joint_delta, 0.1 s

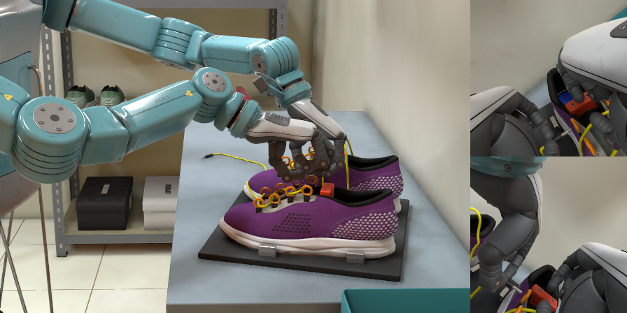R joints 70 5 -69 73 7 -64 70, 664 35 126, 37 12 -92, 93 3 37, 7, tips 18 31 106, 18 63 107, 6 44 74. L joints 76 22 -66 68 54 -60 49, 662 93 106, -7 -29 -95, -100 1 7, 0, tips 18 -37 106, 20 -52 108, 7 -45 63. Torso joints 285. Base. Camera 834 -1166 555, -23 92 -31, 97 24 1

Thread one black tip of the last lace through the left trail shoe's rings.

R500500500500500501500499t500500500i500500500m499499499 L501499500499500500499500t502489495i502510493m500500501
